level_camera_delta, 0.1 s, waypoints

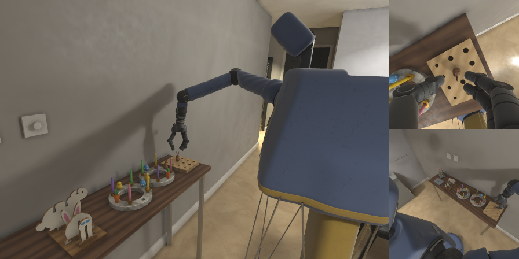R -105 530 1436, -9 100 -4, 87 9 49, 43, tips 0 -33 177, 15 32 178, -15 32 178. Base. Camera 659, 1 26 96, 100 -3 0

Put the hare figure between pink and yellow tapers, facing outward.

R500506498500500501495t500504500i500496500m500496500 B500501500
